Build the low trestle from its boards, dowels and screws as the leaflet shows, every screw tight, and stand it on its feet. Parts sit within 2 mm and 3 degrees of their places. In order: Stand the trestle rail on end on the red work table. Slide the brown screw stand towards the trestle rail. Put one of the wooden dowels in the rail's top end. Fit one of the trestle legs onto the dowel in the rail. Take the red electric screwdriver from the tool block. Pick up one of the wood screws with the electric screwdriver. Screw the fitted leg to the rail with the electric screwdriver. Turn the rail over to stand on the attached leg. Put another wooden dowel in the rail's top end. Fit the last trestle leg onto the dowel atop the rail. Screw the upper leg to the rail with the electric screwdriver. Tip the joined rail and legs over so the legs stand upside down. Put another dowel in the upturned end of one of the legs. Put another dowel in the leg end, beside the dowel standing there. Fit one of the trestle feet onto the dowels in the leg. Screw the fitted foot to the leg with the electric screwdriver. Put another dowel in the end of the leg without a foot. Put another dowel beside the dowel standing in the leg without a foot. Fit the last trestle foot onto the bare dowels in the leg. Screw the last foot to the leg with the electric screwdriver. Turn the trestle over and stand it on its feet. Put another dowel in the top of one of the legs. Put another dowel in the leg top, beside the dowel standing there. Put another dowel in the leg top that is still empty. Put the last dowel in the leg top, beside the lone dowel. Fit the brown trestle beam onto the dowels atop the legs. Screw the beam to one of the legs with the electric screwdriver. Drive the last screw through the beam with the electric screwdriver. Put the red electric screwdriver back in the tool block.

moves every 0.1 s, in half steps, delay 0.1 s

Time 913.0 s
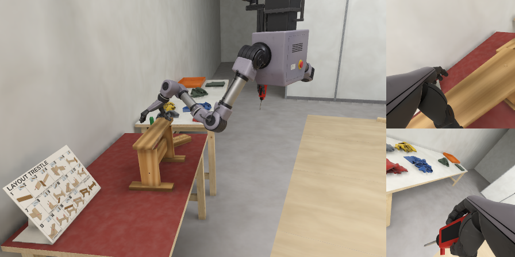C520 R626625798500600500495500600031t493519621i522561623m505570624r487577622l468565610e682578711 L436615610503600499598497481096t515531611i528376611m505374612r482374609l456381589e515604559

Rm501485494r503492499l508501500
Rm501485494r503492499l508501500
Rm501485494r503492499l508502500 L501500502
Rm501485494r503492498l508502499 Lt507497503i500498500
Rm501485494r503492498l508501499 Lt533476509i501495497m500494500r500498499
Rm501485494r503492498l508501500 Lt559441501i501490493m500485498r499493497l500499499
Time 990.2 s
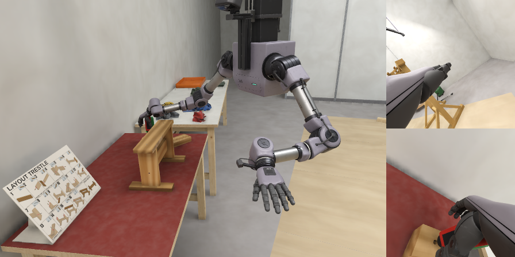C520 R397659716500598518415490552078t515501624i525592625m505595625r484604621l462594607e500605687 L543631421498588453504547588029t555396574i530357597m505347602r480355597l456378585e620608499

Rr500498501
Rr500498500
Rr500499500l500499500
R503494501500498500500
R503484501499492498500
R504482505497484499500l500499501
R502486506495474498500l500498501
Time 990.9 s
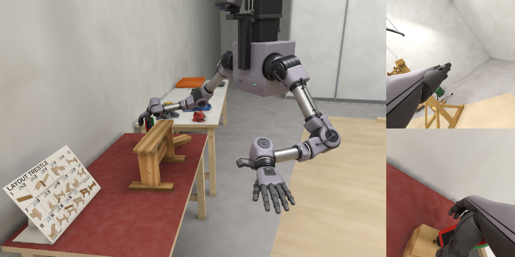C520 R398658717500598517414491551077t515501624i525592625m505593625r484600622l462593607e500605688 L543631421498588453504547588029t555396574i530357597m505347602r480355597l456378585e620608499

R505490507493466498500l500499501
R505492507490462497500r500499500
R506494506492464496500r500498500l500501500
R505494507492464496500r500497500
R505494507492462496500r500497500
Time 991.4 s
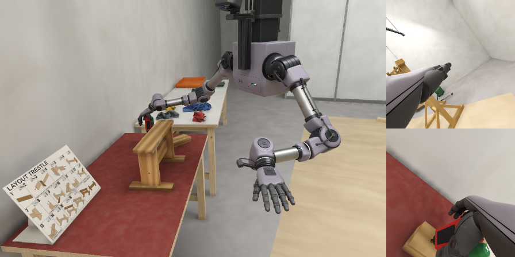C520 R399655718498599512403495525077t515501624i525592625m505593625r485599622l463591608e504600699 L543631421498588453504547588029t555396574i530357597m505347602r480355597l456378585e620608499

R505494507492464496500r500497500
R505496507490464497500r500497500
R505496507490464497500r500497500
R505496507492466496500
R505496507495468498500
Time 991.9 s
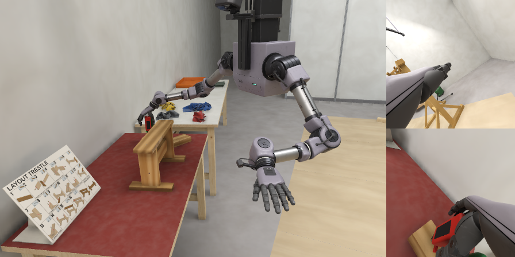C520 R400654719499600504400499492077t515501624i525592625m505593625r485595622l462592608e504593706 L543631421498588453504547588029t555396574i530357597m505347602r480355597l456378585e620608499

R504498505495474498500r500499500
R501498504496482499500
R500498500497490499500
hold
hold
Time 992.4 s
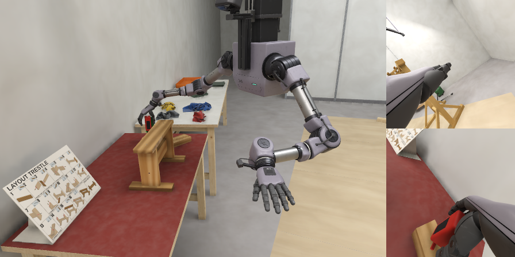C520 R401654720499600500404500472077t515501624i525592625m505593625r485593622l462592608e500589706 L543631421498588453504547588029t555396574i530357597m505347602r480355597l456378585e620608499

hold
Rt500503500i500496500m500496500r500497500l500499500
Rt500505500i499495500m500495500r500496500l501498501
Rt500505500i499495500m500495500r500496500l501497501
Rt500505500i499495500m500495500r500496500l501494501
Rt500505500i500495500m500495500r500495500l502493501
Rt500504500i500495500m500495500r500495500l501494500
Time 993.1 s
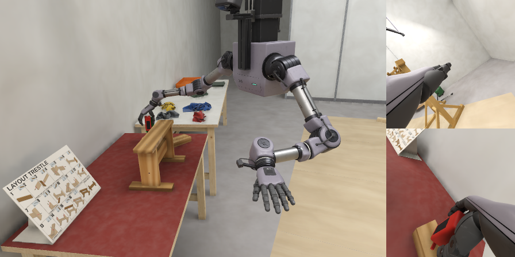C520 R401654720500600500404500472065t515506624i524586625m505587625r486588622l463588609e500589706 L543631421498588453504547588029t555396574i530357597m505347602r480355597l456378585e620608499

Rt500504500i500495500m500495500r500495500l501495500
Rt500504500i500495500m500495500r500495500l501496500
Rt500504500i500495500m500495500r500495500l501495500
Rt500504500i500495500m500495500r500495500l501495500
Rt500504500i500495500m500495500r500495500l501496500
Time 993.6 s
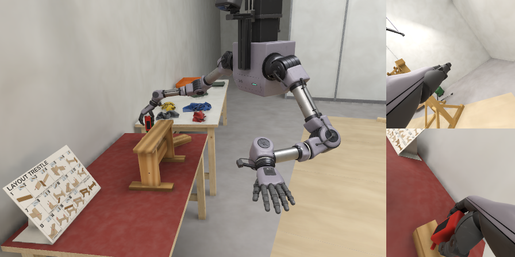C520 R401654720500600500404500472051t515513624i523578625m505579625r486580622l465579609e500589706 L543631421498588453504547588029t555396574i530357597m505347602r480355597l456378585e620608499

Rt500504500i500495500m500495500r500495500l501495500
Rt500504500i500495500m500495500r500495500l501495500
Rt500504500i500495500m500495500r500495500l501495500
Rt500499500i500501500m500495500r500495500l501495500
Rt500503500i500498500m500499500r501494500
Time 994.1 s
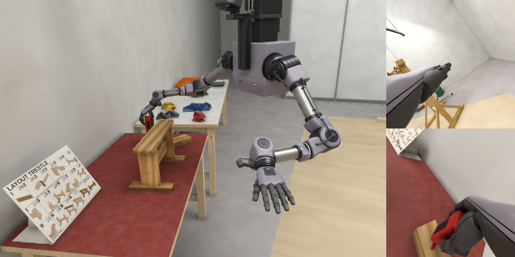C520 R401654720500600500404500472040t515517625i523572626m505572625r487572622l467571609e500589706 L543631421498588453504547588029t555396574i530357597m505347602r480355597l456378585e620608499

Rt500509499i500496499m500499499
Rt501514498i499493499m500498499
Rt501514498m500497499r500498499
Rt501514498i499492499m500495499r500497499l500498500
hold
Rr500498499
Ri499492498
R500500500500506500500
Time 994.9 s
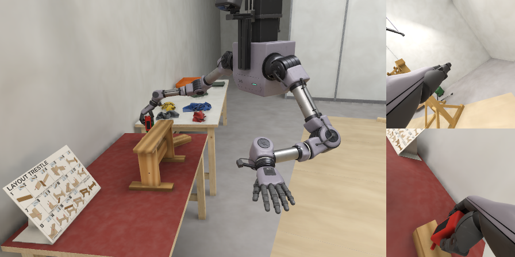C520 R401654720500600500404500472038t515518625i523571626m505571625r487567621l468566609e500589706 L543631421498588453504547588029t555396574i530357597m505347602r480355597l456378585e620608499

R500500500500514500500
R501502502500524500500
R501502502500532500500
R500502500500538500500
R500500500500538500500
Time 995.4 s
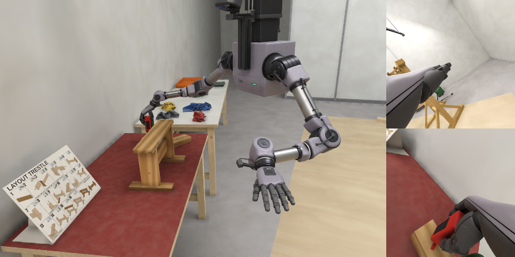C520 R401654720500600500400500490037t515519625i523571626m505571626r487567621l468566609e503591707 L543631421498588453504547588029t555396574i530357597m505347602r480355597l456378585e620608499

R500500500500536500500r500499500
R500500500500530500500
R500502500500522500500t501507499i500496499m500497499r500499500
Rt500499500i500499500m500499500r500499500
Ri500501500m500501500r500500499l500501500
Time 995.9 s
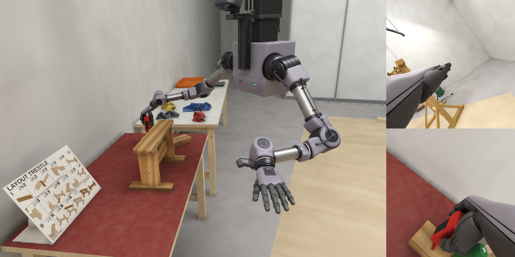C520 R400654720500600500401500516038t515518625i523571626m505571626r487568622l468566609e505594705 L543631421498588453504547588029t555396574i530357597m505347602r480355597l456378585e620608499

Rr500501500
Rt500499500i500501500m500501500r500502500l500502500
R500500500i500501500m500501500l500502500
Rt500495500i500505500m500506500r500505500l499505500
Rt500494500i501509500m500509500r499511500l498511500
Rt500492500i501510500m500510500r499514500l497515500
Rt501493500i501509500m500509500r499512500l497512500
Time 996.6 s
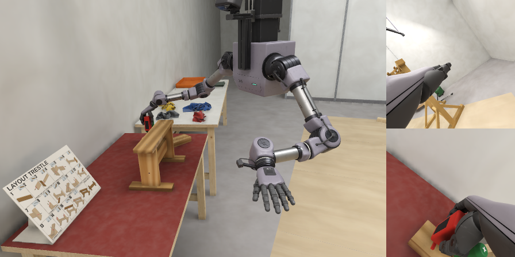C520 R400654720500600500401500516050t514513625i523578626m505578626r487575622l467572610e505595705 L543631421498588453504547588029t555396574i530357597m505347602r480355597l456378585e620608499

Rt501496500
hold
Rr500501500l499502500
hold
Rl500502500
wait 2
R500476500
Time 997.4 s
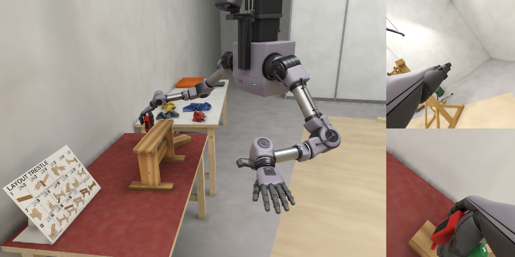C520 R400654720500600500401500516065t515507625i524587626m505587626r486587622l463587610e505595705 L543631421498588453504547588029t555396574i530357597m505347602r480355597l456378585e620608499

R500450500
R501420502
R501400502
R498394501501500496500
R498402501498500490500
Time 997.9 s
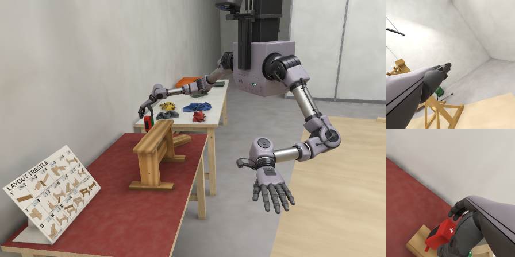C520 R401639720500600500401500516065t515507625i524587626m505587626r486587622l464587610e507586713 L543631421498588453504547588029t555396574i530357597m505347602r480355597l456378585e620608499

R496418499496500482500
R496432499496500476500
R497454499494500479500
R497470499497500486500
R500488500499500492500
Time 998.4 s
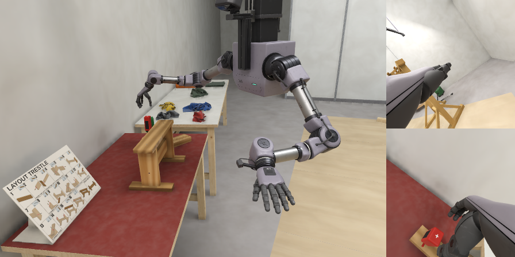C520 R400619720514599497402514516065t515507625i524587626m505587626r486587622l464587610e499579712 L543631421498588453504547588029t555396574i530357597m505347602r480355597l456378585e620608499

hold
hold
hold
hold
hold
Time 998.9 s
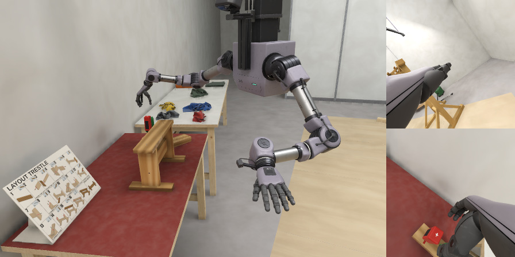C520 R400617720518598497403518516065t515507625i524587626m505587626r486587622l464587610e496579710 L543631421498588453504547588029t555396574i530357597m505347602r480355597l456378585e620608499

hold
hold
hold
hold
hold
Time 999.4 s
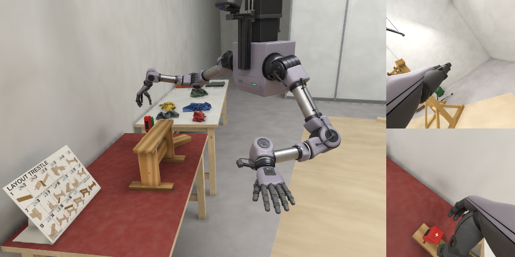C520 R400617720518598497403518516065t515507625i524587626m505587626r486587622l464587610e496579710 L543631421498588453504547588029t555396574i530357597m505347602r480355597l456378585e620608499

done
